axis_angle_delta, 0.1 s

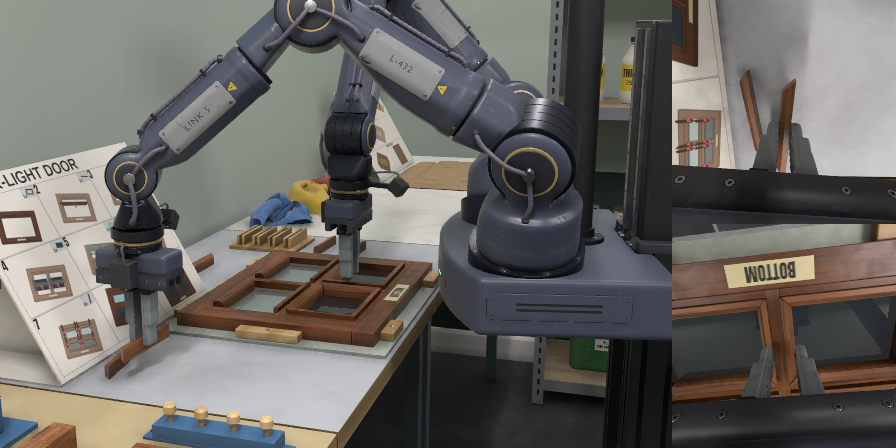R 329 -50 65, 0 1 -100, 23 97 2, 22. L 584 254 51, 0 0 -100, -96 28 0, 11. Base. Camera 200 1331 460, 11 -97 -22, -99 -11 -1

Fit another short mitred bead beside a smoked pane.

right position: 0.3 -4.6 1.7; rotation: 0.00 0.00 -1.00 8.5; gripper: 2.2
left position: -1.4 -2.5 3.2; rotation: 0.00 0.01 -1.00 7.5; gripper: 0.0
